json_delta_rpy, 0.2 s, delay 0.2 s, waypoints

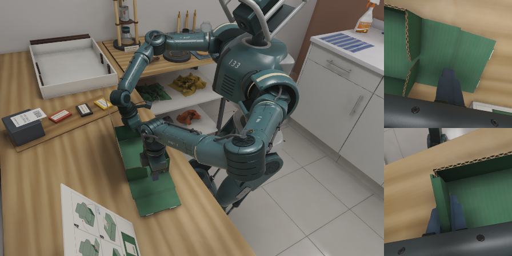R 435 -51 842, -37 -7 -92, -20 98 1, 9. L 409 251 901, 0 0 -100, -20 98 -1, 0. Base. Camera 453 849 1614, -19 -75 -64, -98 19 7

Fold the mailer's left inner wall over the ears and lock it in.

{"right": {"position": {"x": -4.5, "y": -2.5, "z": -12.0}, "rotation": {"roll": -1.4, "pitch": 4.7, "yaw": 0.6}, "grip": 0.07}, "left": {"position": {"x": -15.8, "y": 94.6, "z": -33.2}, "rotation": {"roll": -0.1, "pitch": 0.2, "yaw": 0.0}}}
